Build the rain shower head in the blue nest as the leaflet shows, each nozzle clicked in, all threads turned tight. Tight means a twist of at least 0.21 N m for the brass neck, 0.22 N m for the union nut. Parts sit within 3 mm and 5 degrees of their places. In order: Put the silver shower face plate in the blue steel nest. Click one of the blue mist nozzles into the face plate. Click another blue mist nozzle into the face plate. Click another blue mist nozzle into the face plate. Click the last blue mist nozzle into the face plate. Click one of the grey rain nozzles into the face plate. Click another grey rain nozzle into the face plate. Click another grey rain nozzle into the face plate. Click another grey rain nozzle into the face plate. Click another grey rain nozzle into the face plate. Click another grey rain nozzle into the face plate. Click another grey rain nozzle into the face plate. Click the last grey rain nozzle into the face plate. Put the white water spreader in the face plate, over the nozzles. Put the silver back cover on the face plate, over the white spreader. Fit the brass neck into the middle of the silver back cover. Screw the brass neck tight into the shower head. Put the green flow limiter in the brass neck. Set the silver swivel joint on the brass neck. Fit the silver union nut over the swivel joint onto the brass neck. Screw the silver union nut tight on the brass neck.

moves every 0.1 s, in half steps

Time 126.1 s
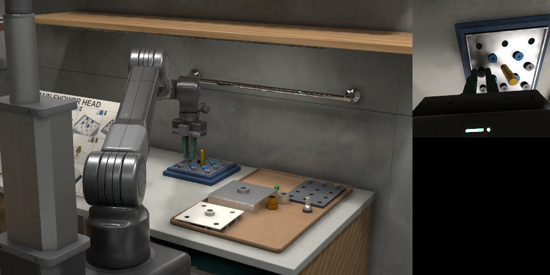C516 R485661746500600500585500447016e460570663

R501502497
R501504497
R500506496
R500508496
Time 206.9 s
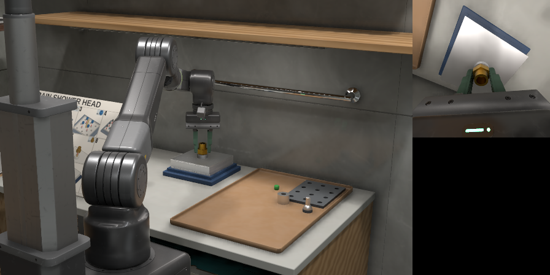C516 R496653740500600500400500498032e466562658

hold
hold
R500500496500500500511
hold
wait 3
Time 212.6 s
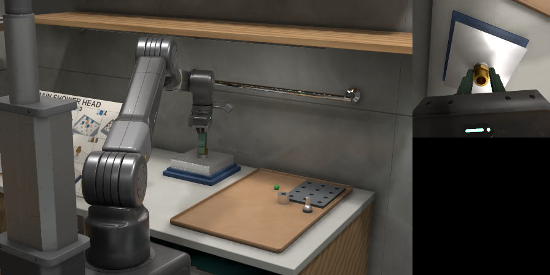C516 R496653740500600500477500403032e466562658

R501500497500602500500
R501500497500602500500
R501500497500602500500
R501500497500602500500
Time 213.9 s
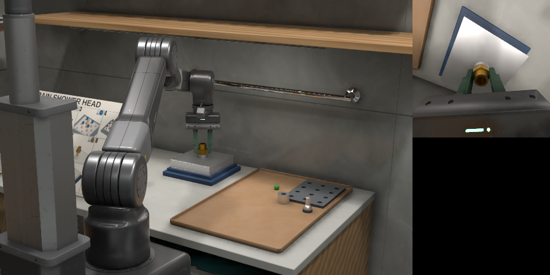C516 R496654740500600500400500498041e466562658

hold
hold
R498496496500494500500
R498496496500462500500
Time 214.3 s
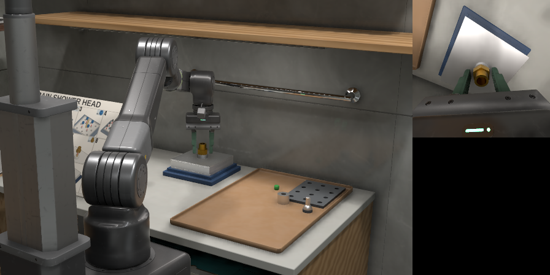C516 R496654739500600499400500496043e466562658

R501496497500426500500
R501498497500410500500
R501498497500406500500
R499498498500406500500
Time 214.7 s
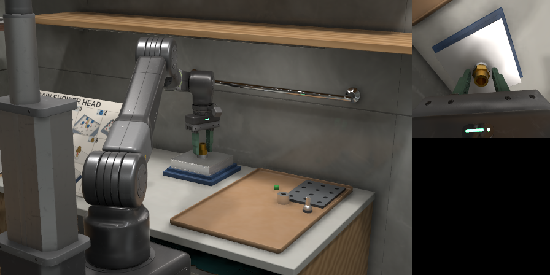C516 R496654739500600499420500440043e466562658

R499496498500406500500
R501496497501406502500
R501498497501406502500
R501498497500408500500
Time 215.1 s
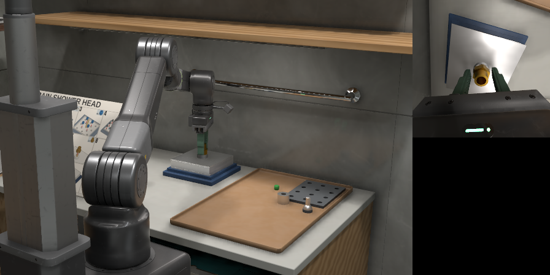C516 R496654740500600500487500401043e466562658

R498498496500408500500
R500498496500406500500
R501498497500412500500
R501498497500446500500
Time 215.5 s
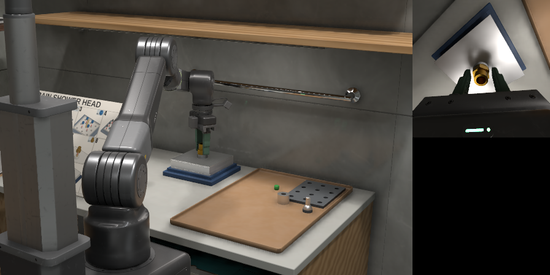C516 R496653739500600500544499410043e466562658

R501498497500480500500
hold
R501498497500500500460
R501498497500502500460
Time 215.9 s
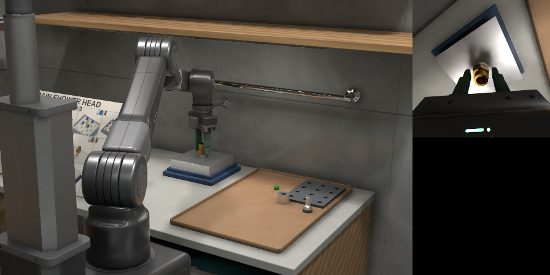C516 R496653739500600499552499415043e466562658

R499498498500502500460
R499498498500500500462
hold
hold
R501498497500506500500
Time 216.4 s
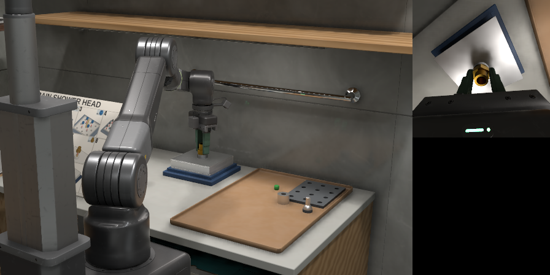C516 R496653739500600499552499414032e466562658

R501500497500540500500
R501500497500574500500
R501500497502590499500
R501500497502594499500
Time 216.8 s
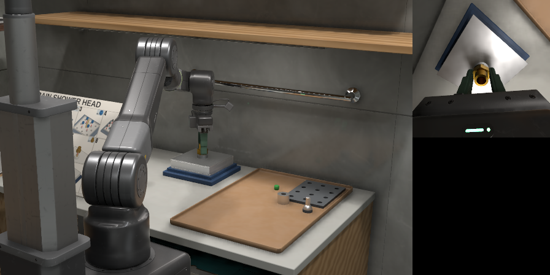C516 R496654739500600499509499400032e466562658

R499500498500594500500
R499500498500594500500
R499500498502594499500
R501500497502592499500
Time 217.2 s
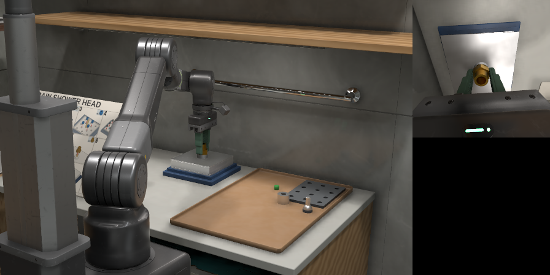C516 R496654739500600499450499413032e466562658

R501500497502578499500
R501500497500560500500
R501500497500552500500
R499500498502548499500
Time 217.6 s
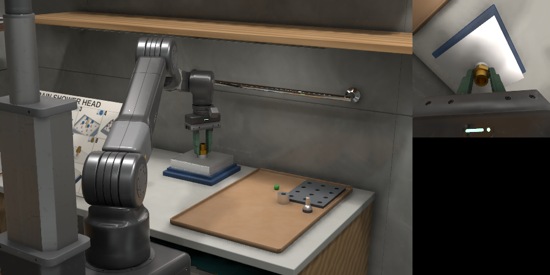C516 R496654739500600499411500455032e466562658

R499500498500532500500
hold
hold
hold
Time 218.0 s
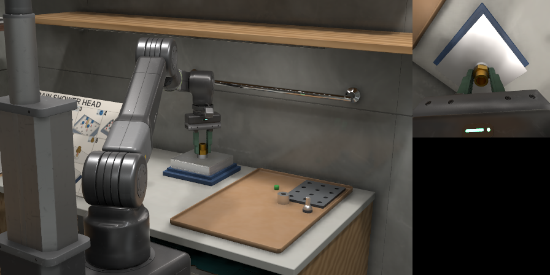C516 R496654739500600499405500468031e466562658

R501498497502502499512
hold
R501498497500500500500
hold
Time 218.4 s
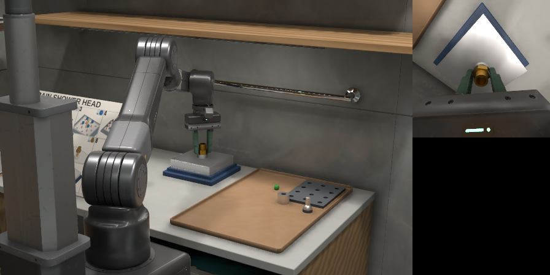C516 R496654739500600499405500468043e466562658

hold
hold
R501498497500480500500
R501498497500442500500
